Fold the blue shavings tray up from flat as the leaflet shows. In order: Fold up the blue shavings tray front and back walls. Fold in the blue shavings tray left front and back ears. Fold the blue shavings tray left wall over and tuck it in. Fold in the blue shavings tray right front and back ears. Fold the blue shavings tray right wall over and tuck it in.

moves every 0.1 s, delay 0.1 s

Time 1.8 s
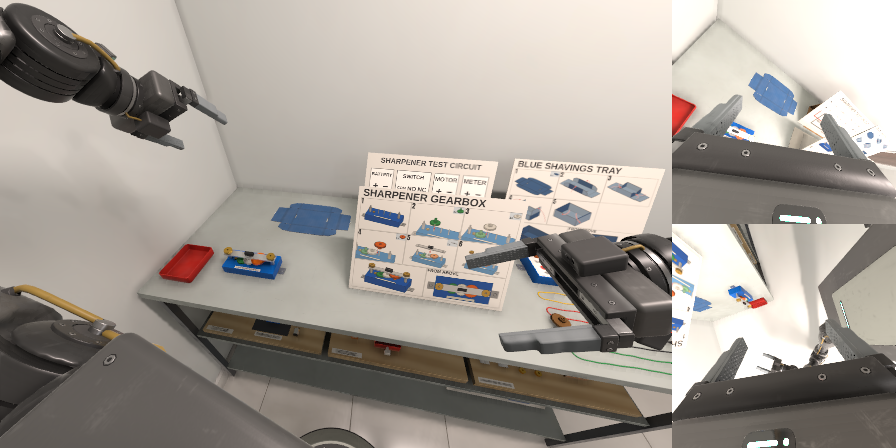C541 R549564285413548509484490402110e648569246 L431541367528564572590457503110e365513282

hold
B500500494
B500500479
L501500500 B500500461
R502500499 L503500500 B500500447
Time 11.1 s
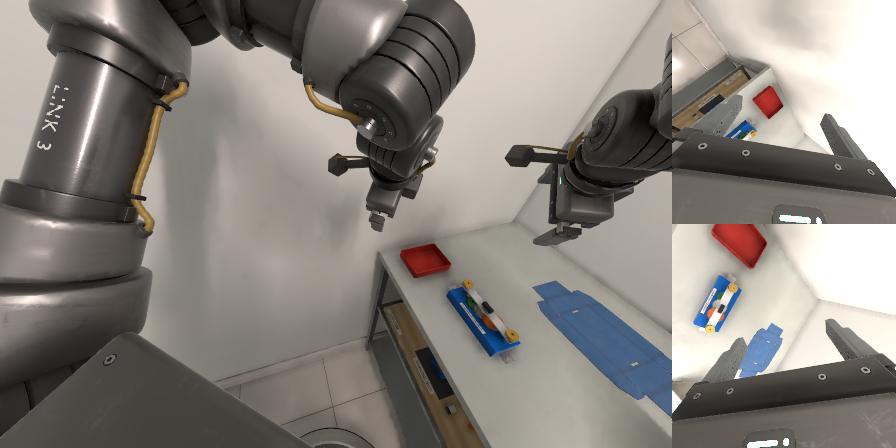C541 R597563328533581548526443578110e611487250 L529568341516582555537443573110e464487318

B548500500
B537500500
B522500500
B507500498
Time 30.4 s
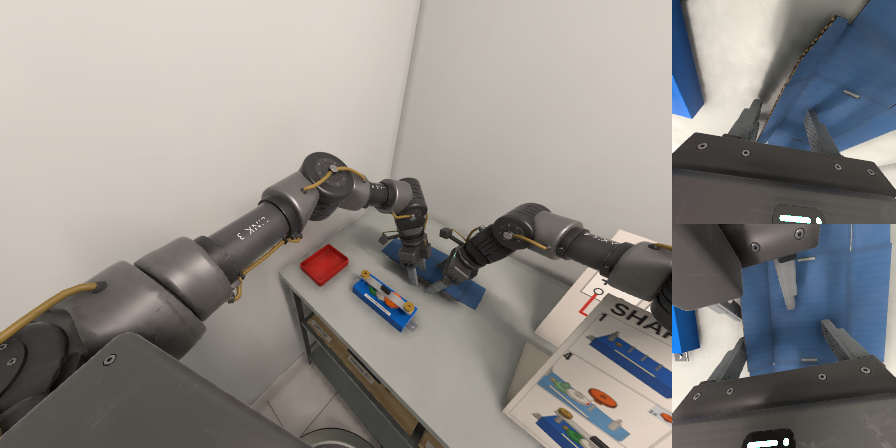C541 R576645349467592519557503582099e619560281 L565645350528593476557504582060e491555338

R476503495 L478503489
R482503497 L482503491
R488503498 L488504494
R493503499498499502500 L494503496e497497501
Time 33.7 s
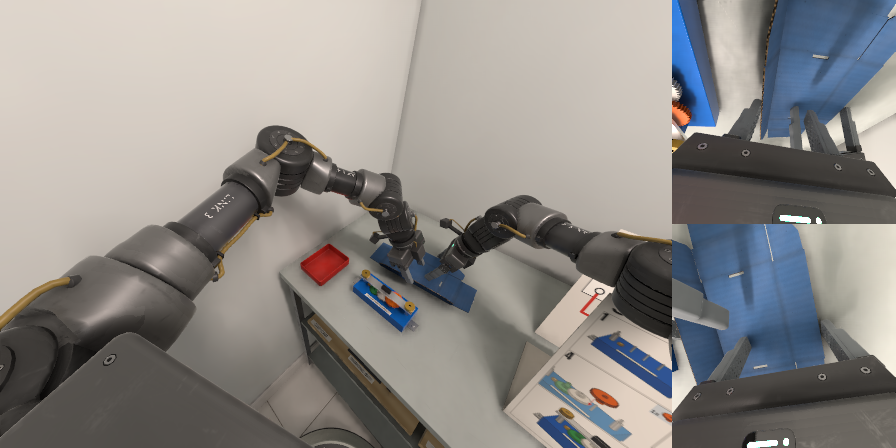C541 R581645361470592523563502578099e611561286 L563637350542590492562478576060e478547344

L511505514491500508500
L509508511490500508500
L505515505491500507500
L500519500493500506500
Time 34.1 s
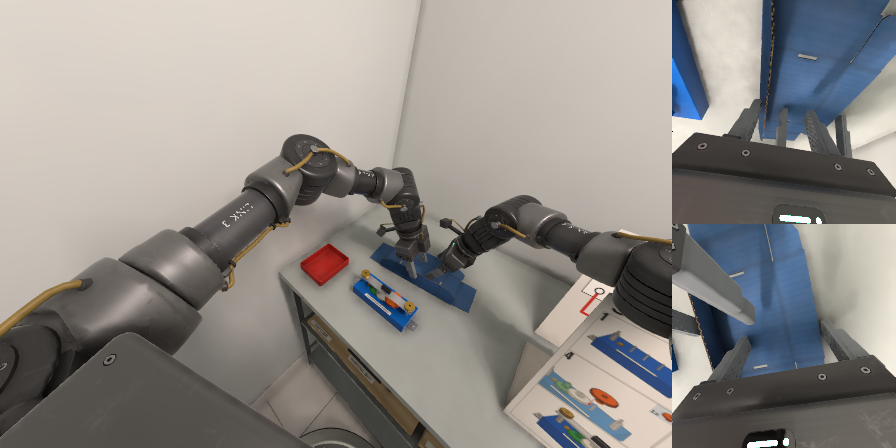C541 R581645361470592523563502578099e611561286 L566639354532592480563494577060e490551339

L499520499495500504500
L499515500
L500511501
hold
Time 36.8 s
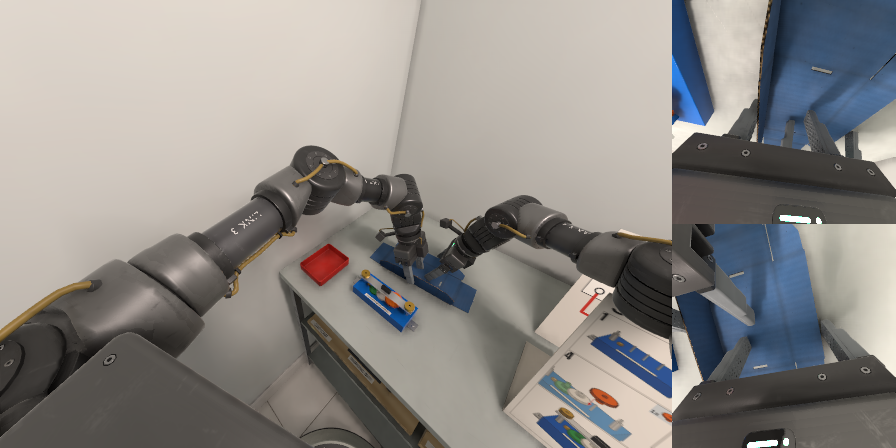C541 R581645361469592523563502578099e611561286 L564644352529593476563500577060e492555338

R497505498 L502506503
R498506498498500502500 L503506504
R496506496498500502500 L504506505
R495506494 L503506504
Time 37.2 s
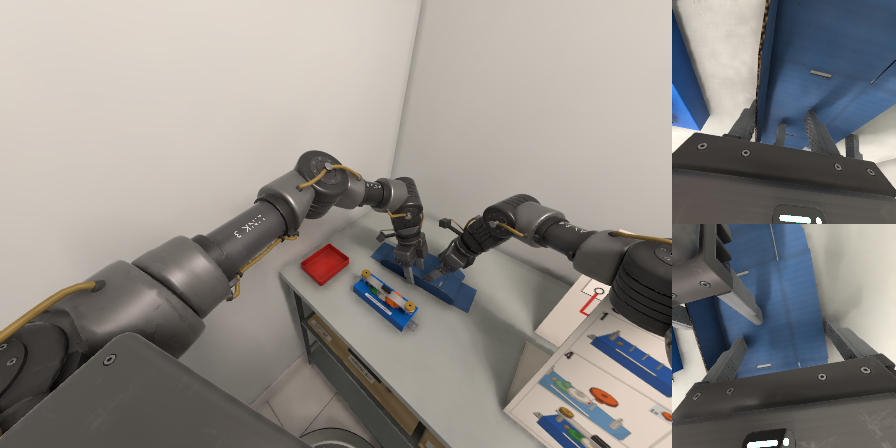C541 R581645360469593522563503577110e611561286 L565645353530593477564499577060e493556338

R494506493 L503506503
R493506492 L502506504
R493503492498499501500e503498499
R493500492499498500500e504494499
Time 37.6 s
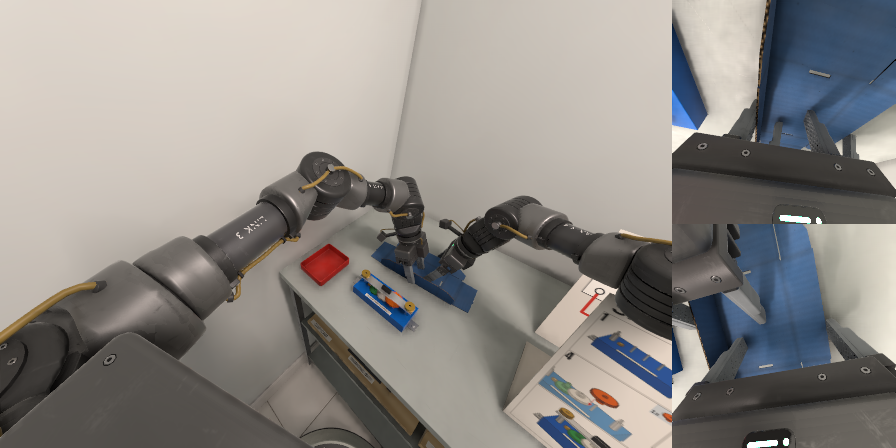C541 R580645359470593523564502576110e613561285 L565645353529593476564500577060e494556337

R493498493
R493498494 L503506503
R493499494
R493499494
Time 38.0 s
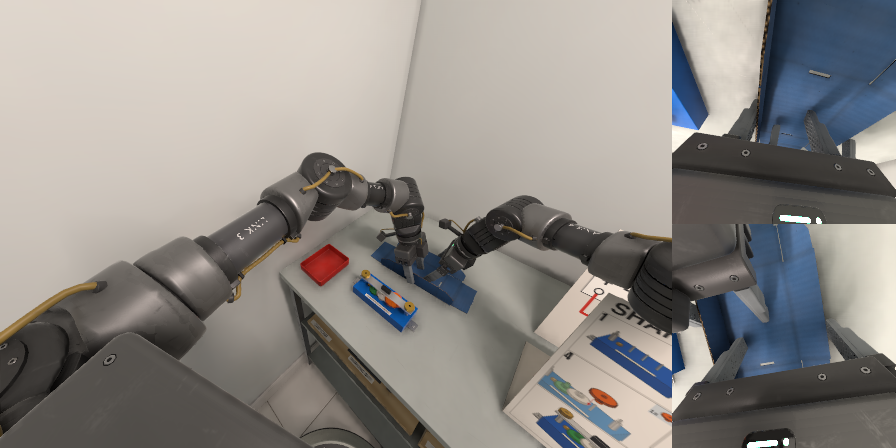C541 R580643359472593524564499577110e614559285 L565645353529593476564500577060e494556337

R494500494
R494500494
R494500494
R494500495
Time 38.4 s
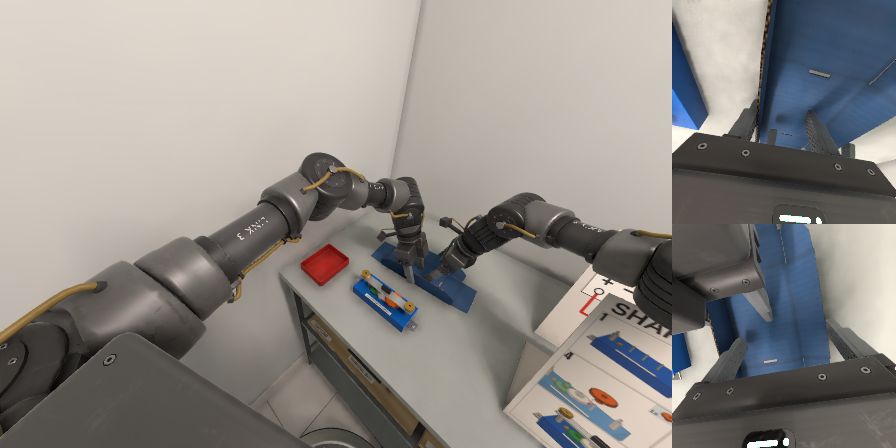C541 R579641358471593524564500577110e615558284 L565645353529593476564500577060e494556337

hold
hold
R496505497
hold
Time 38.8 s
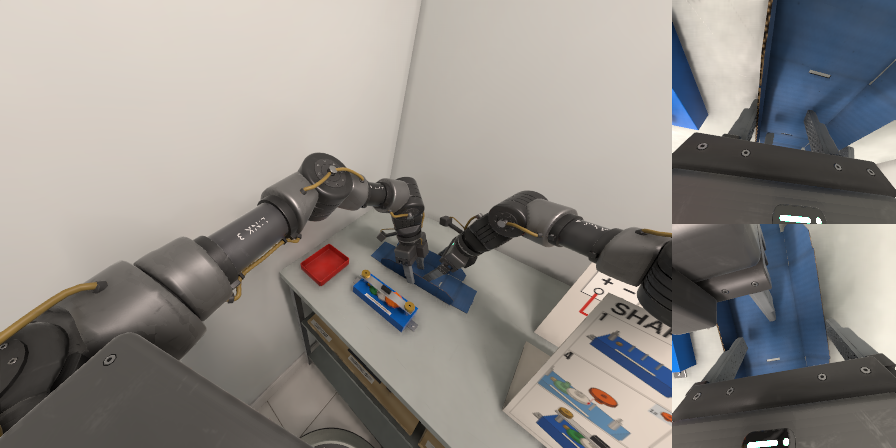C541 R579640358471593524564500577110e615557284 L565645353529593476564500577060e495556337

hold
R496502495493499504500 L502506502
R496498493489499506500
R496496492486499507500 L501506500
R497494491486499507500 L500505500
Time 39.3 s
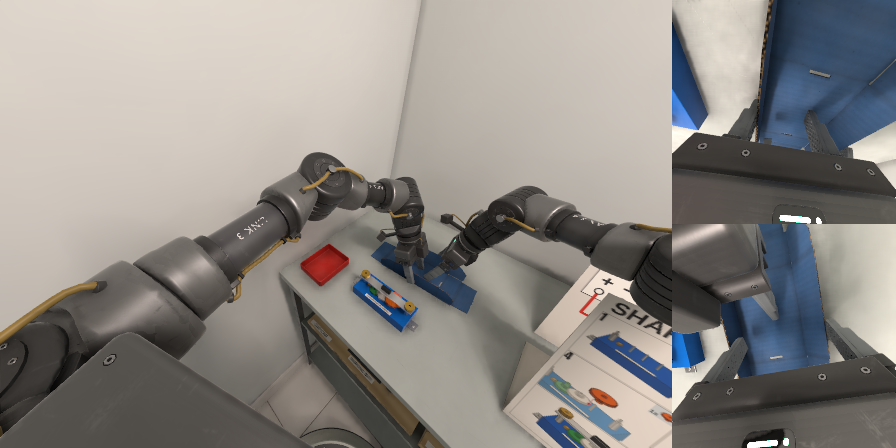C541 R578639356466593515563511577110e611556286 L565645353529593476564500577061e494556337

R498492492488499506500 L499505499
R498492491491499504500
R497495490495499502500
R495498489
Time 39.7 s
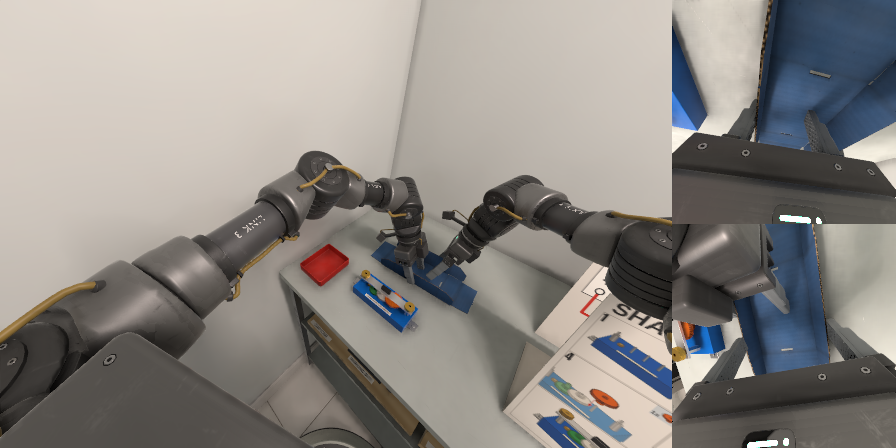C541 R577636352461592503561523576110e606554289 L565645353530593477564499577061e493556337

R493502488502500498500
R491506487505500495500
R494511491510500492500
R498516497512500490500
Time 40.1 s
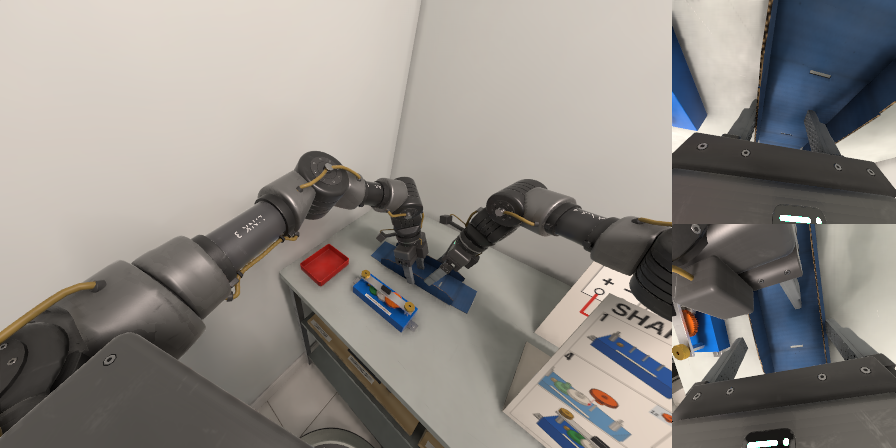C541 R574637348467594510562514577110e614555284 L565645353530593477564499577061e493556337

R501518502511500492500
R502518504506500495496 L499504499
R502517503502500498500
R501515502500500500489 L499503499
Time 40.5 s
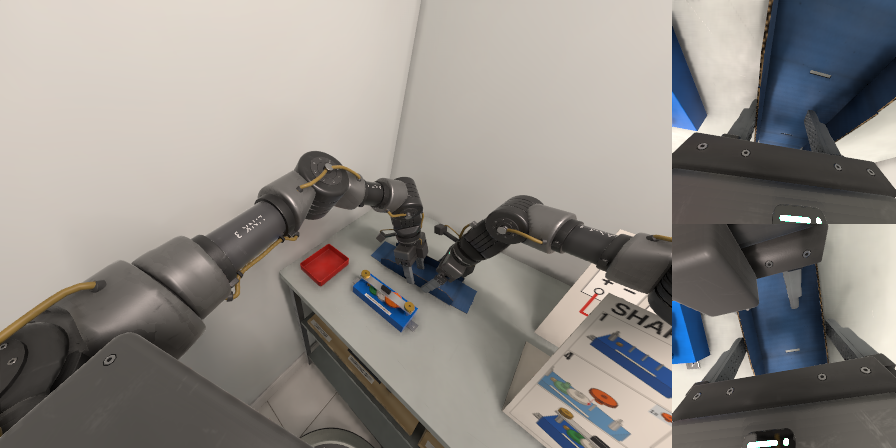C541 R575643350475595521563499578108e618559282 L565645353530593477564499577061e493556338

R500511500499500501500 L500502500
hold
hold
hold
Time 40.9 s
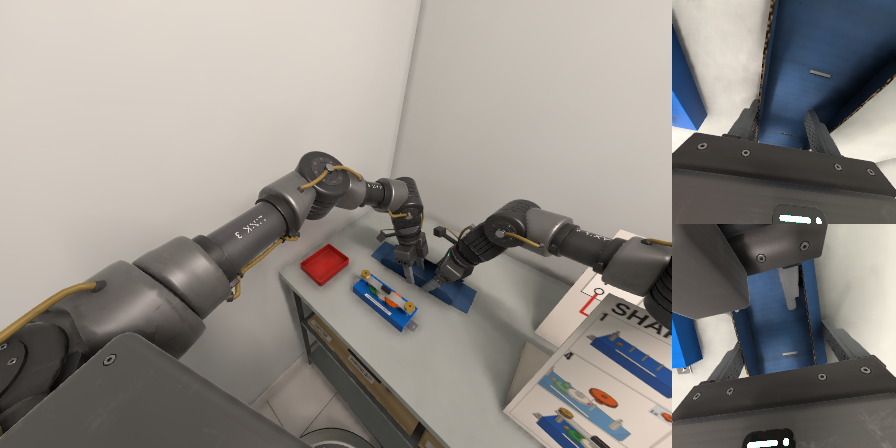C541 R576644350475594522563498578100e618559282 L565645353529593477564499577061e493556337

R500503499498503501510
R501499498498505501500
hold
R501500499
R500504500
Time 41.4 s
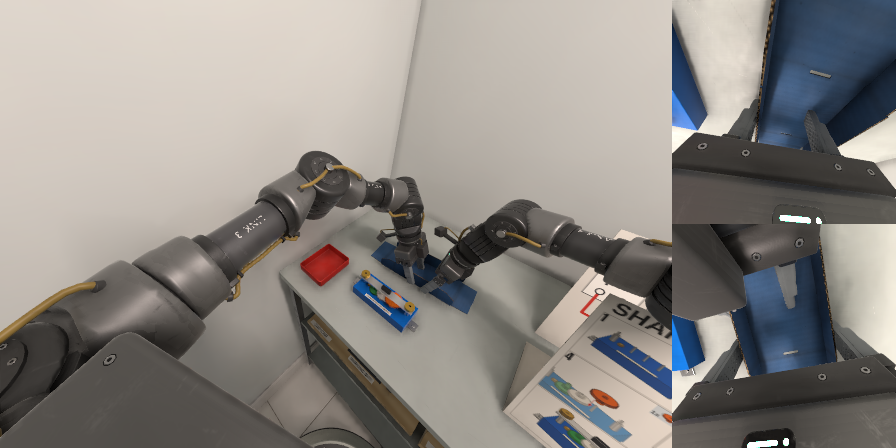C541 R576644349476595522566500575110e618559281 L565645352529593477564499577061e493556337

R500507500500501500496
L499501500499502500500
R500503500500500500489 L499500499499504500500
L499499499
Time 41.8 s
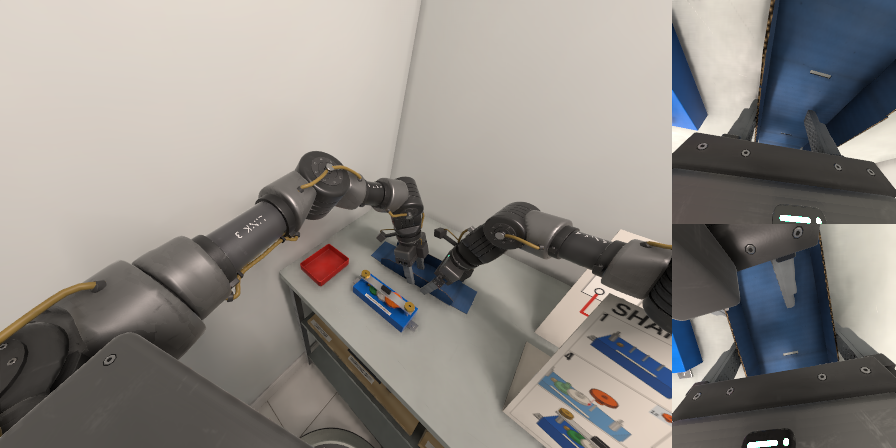C541 R576645349476595522567500574110e618561281 L565645352529593476565499576061e493556337

L499498498500502501500
hold
L500499499500500500500
R500500500500498500500 L500500499500497500500
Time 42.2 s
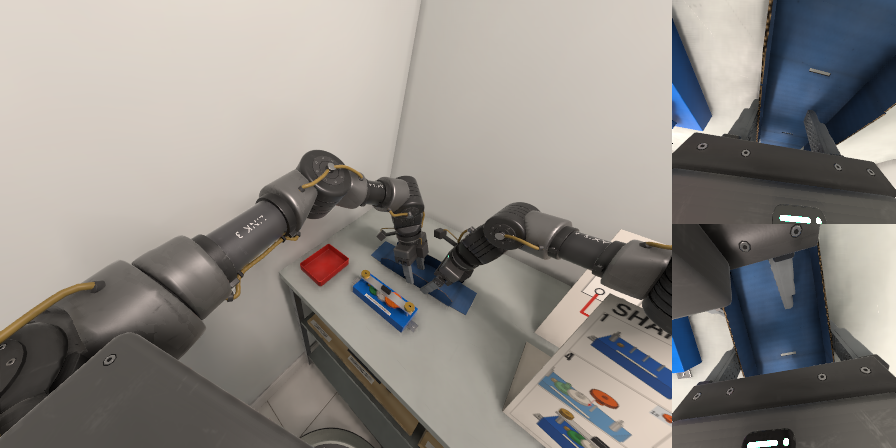C541 R576646349476595522567500575103e618561281 L564645352528593475567500574060e493555337

R500500500500495500500 L500500498500495500500
R499500500500493500500 L499500496500493500500
R499500500500493500500 L498500496500493500500
R499500500500495500500 L499500497500495500500e494497504
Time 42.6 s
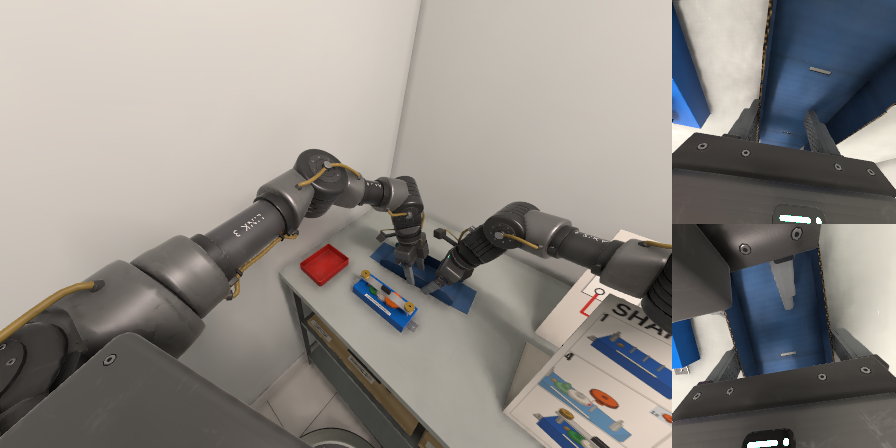C541 R575646349474595520562500579103e617560282 L564645351530593477561500579060e490555338

R500500499 Le499497502
R500500499
hold
hold
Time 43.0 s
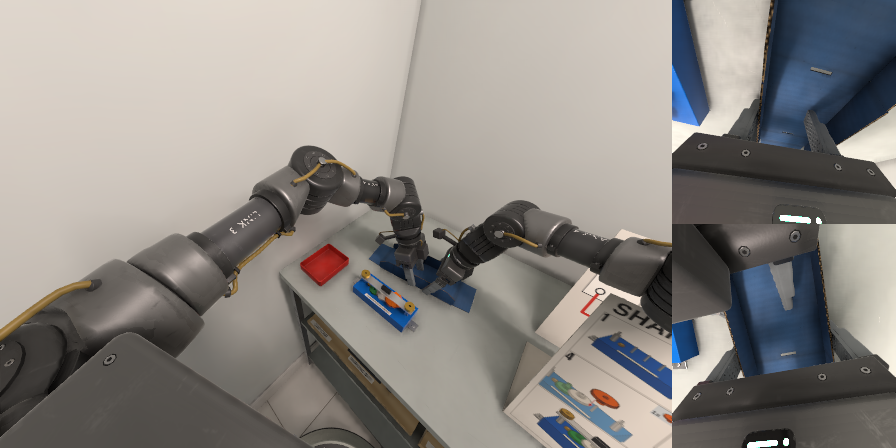C541 R575645349474595519559500581103e617560282 L564645350530593478559500581060e490554339

hold
hold
L499499499
L499498499
hold
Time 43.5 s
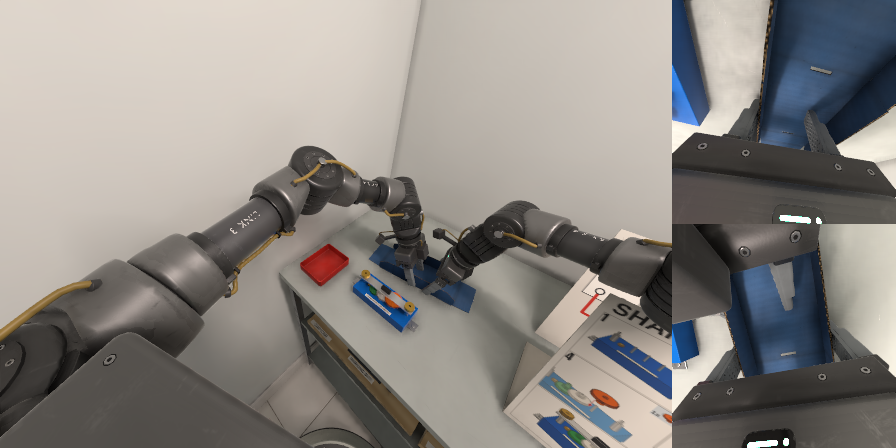C541 R575645349474595519559500581103e617560282 L564644350530593478559500581060e490554339

hold
hold
L498495503502500499540
L496490506504500498540
R499500500500501500500 L491483510508500496540
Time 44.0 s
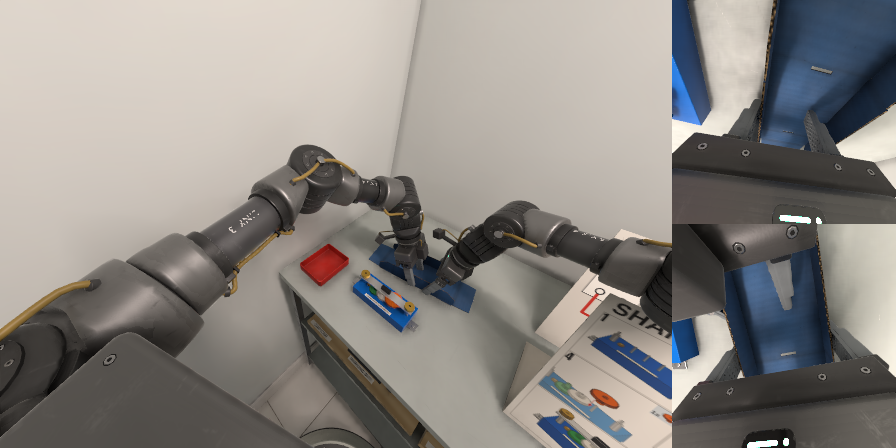C541 R575645349474595519559500581103e617560282 L563643351531593480559498581060e487552340

L487480510511500495540
R499500500 L485480515512500495530
L485486519511500497500
L487495526506500500500
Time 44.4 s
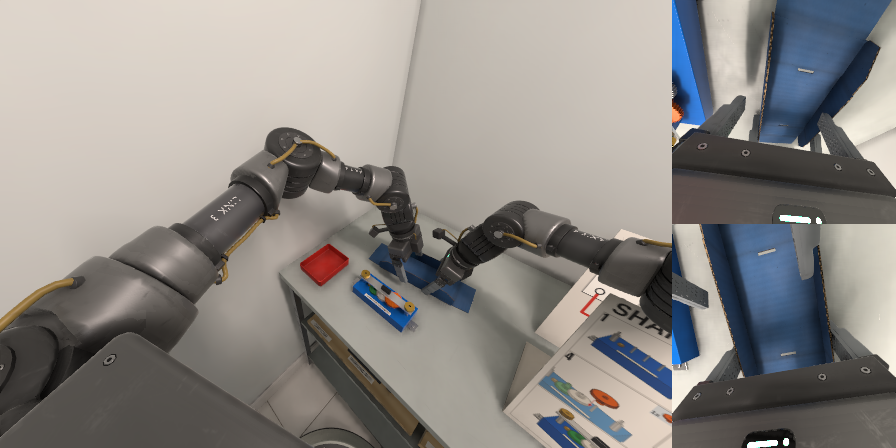C541 R575645349474595519560500580103e617560282 L559636356537593493558483579110e477545344

L488504529501500504500
L485512528495499508500
L482517522491499511500
L480519516491499511500
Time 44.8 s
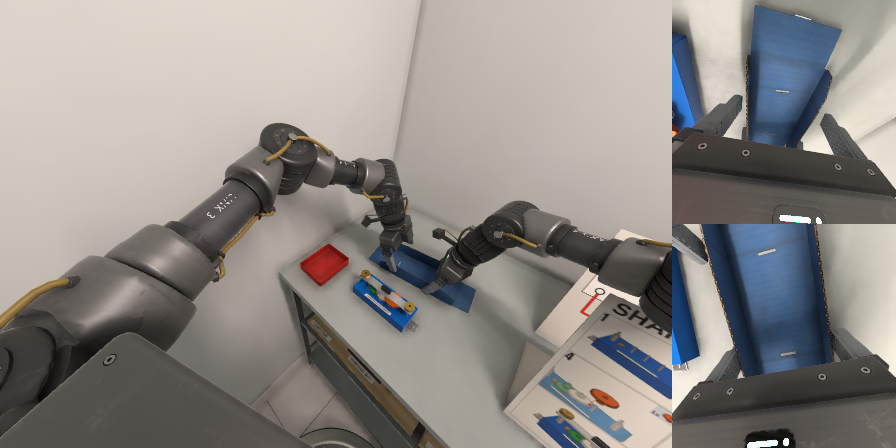C541 R575645349474595519560500580103e617560282 L553638366530595492559488580110e482548342

R500500500 L483517510493500508478
L490511504497500505500
L497504500499500502460
L502500498500500500469
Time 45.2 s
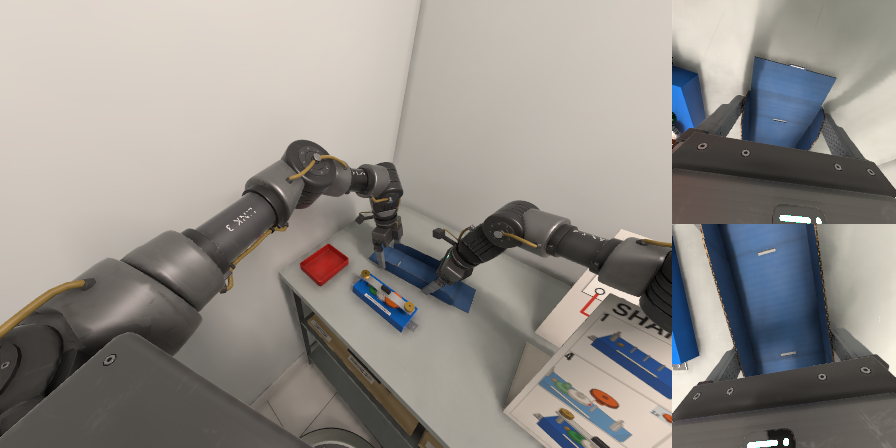C541 R575645349474595519560500580103e617560282 L547644370521597484560500580090e487552340

L503500498500500500490
L505500496500500500481
L507500495
L509500493
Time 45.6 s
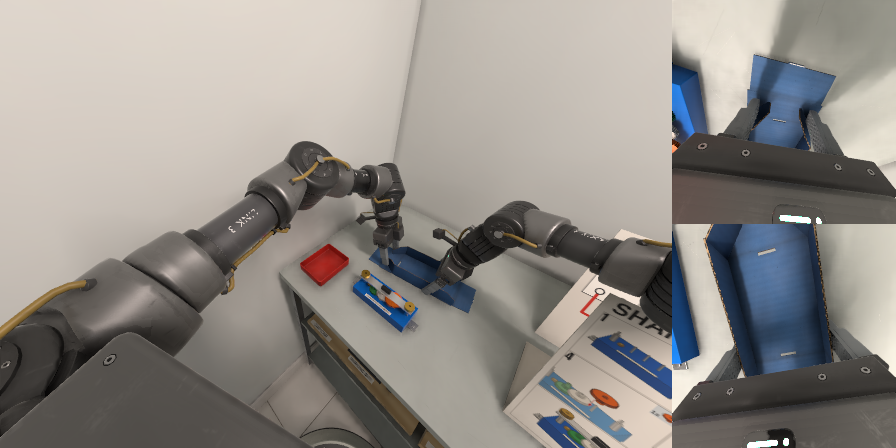C541 R575645349474595519559500580103e617560282 L549643369521597485559500581061e488552340

L510501491
L513501489
L516500488500500500514
L516500488
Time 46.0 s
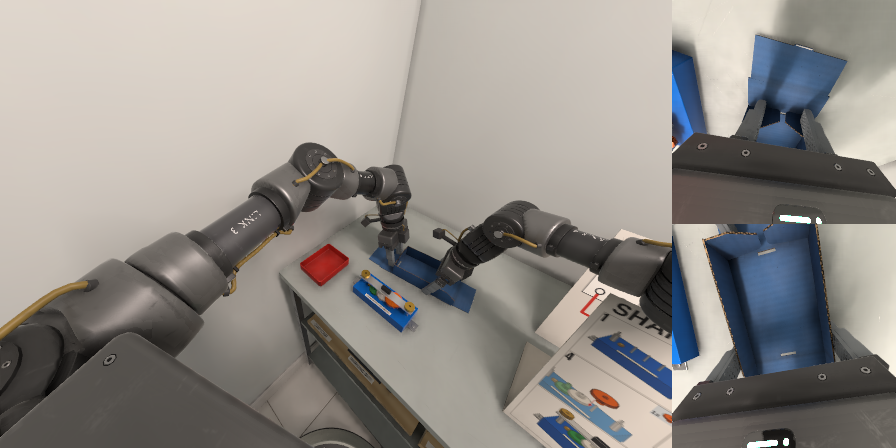C541 R575645349474595519560500580103e617560282 L553644366521597485559500580050e492553338

L515499488
L510500492
L507501494
hold
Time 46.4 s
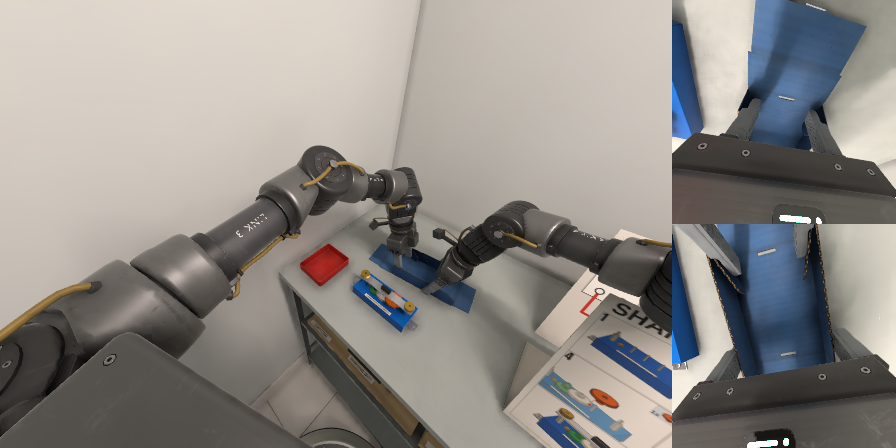C541 R575645349474595519560500580103e617560282 L558643362521597485559500580064e495553336

L500501500500500500493
L494501505501500502500
R500500500500500500490 L487501509502500503519
R500500500 L479500516504500505500
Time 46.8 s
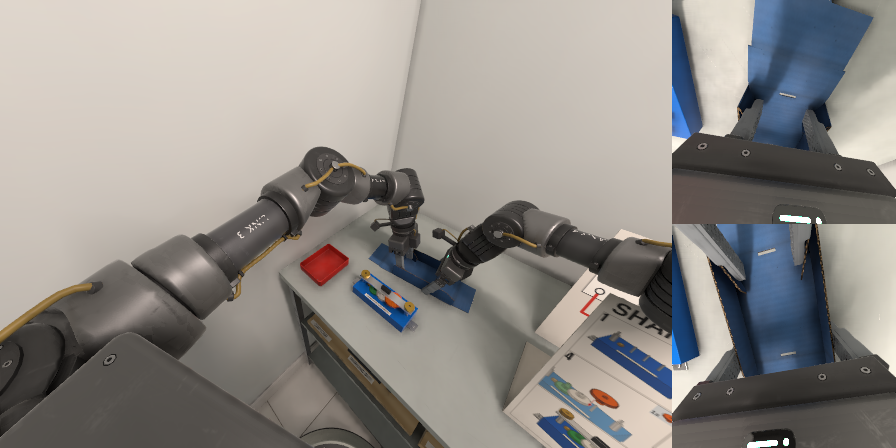C541 R575645349474595519560500580103e617560282 L557644363520597485560500580057e495553336

L472500522506500507540
L467501525507500509540e497499502
R505500498500500500509 L461503529508499511532e498503502
R510500495499499499490 L459507532509498512500e499506501
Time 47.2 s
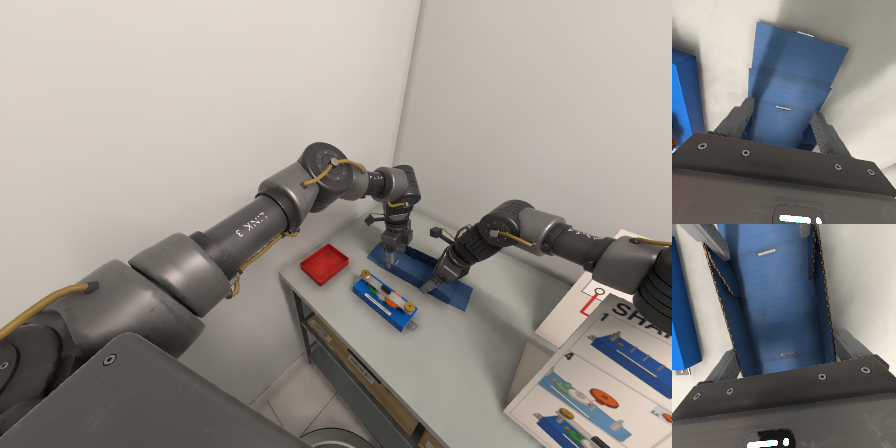C541 R572645351473594520560500580104e614561284 L550643368513599490561500579082e494552337

R517500491499499499497 L459510533510498513522e503509499
L475510519507500509500e505511498
R502500499500499501490 L495507503503501505500
R500500500500499500500
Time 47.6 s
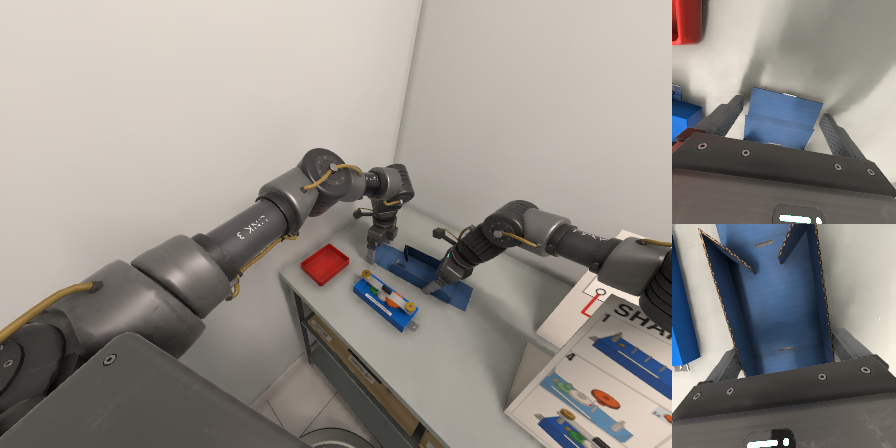C541 R575646349474595519560500580103e617560282 L539646376502600499559500580103e494556336

R499500500500499500490 L499502500
hold
L499501500500500500487
hold
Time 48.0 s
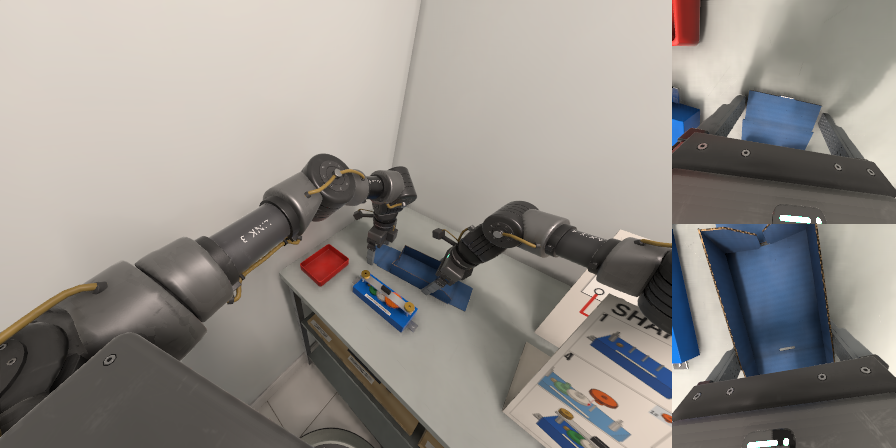C541 R575646349474595519559500581103e617560282 L539647377500600500559500581097e495556336

R500500500500500500500
L500501500
L500501500500500500495
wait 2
R500500500500500500508
hold
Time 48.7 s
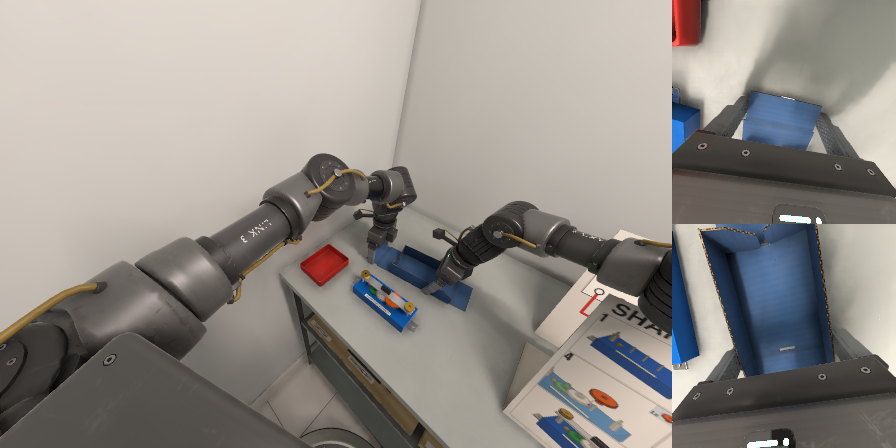C541 R575646349474595519559500580103e617560282 L539647377500600500559500581095e495556336

hold
hold
R500500500500500500508
hold
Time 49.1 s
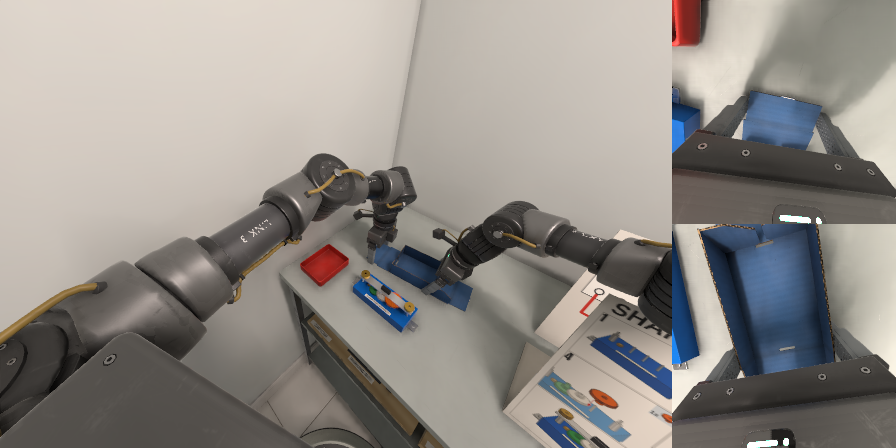C541 R575646349474595519559500580104e617560282 L539647377500600500559500581095e495556336

hold
hold
L500497500501500502500
L500493500503500503500
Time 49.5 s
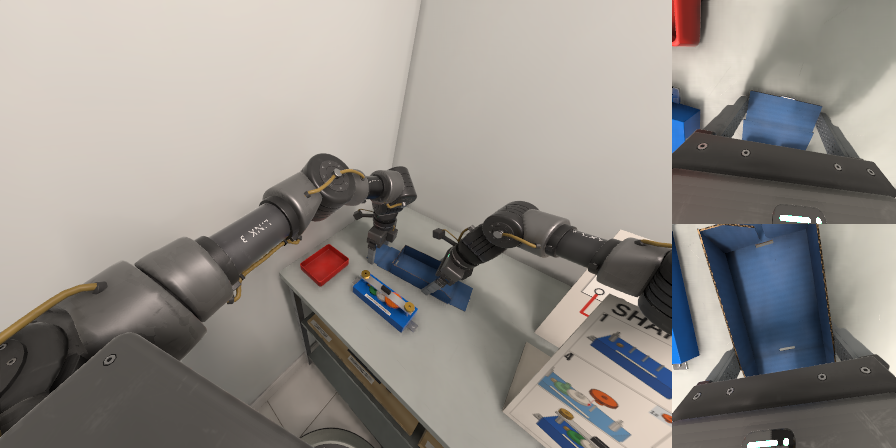C541 R575646349474595519559500580104e617560282 L539647377500600500559500581095e496556335

L501487499504500505500
L503484498504500505500
L506480496504501505500
L508480494503500504500
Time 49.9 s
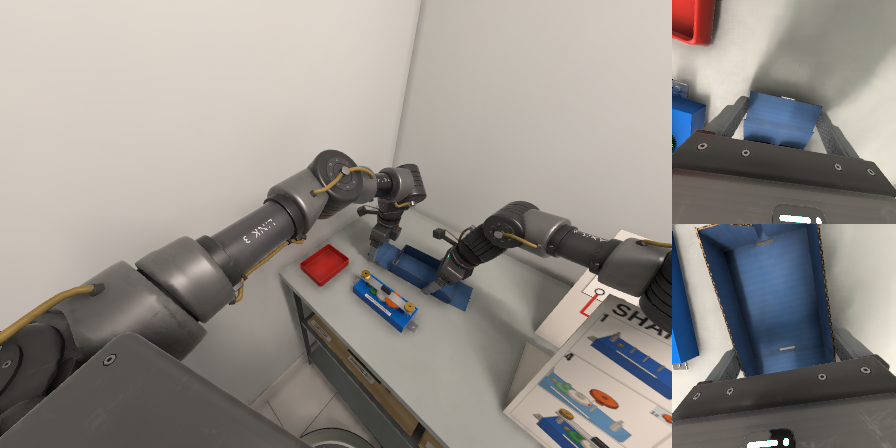C541 R576646349474595519559500580104e617560282 L539641376493600506559500580095e500552333

L511481492
L513483490
L514486489
L516488487498500498500
